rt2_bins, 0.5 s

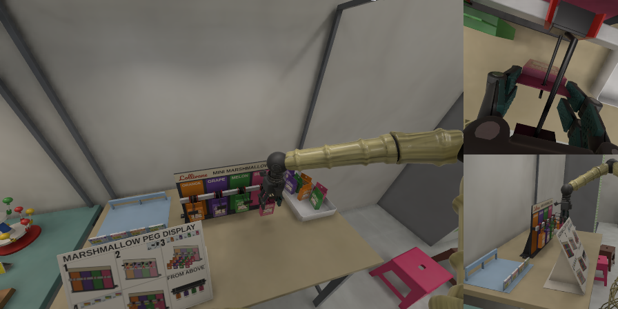R 628 -182 170, 0 0 -100, 23 -97 0, 69. Base. Camera 139 -1 761, 84 0 -55, 0 -100 0

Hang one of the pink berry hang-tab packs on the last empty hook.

0 165 137 126 128 127 126 103 128 128 128
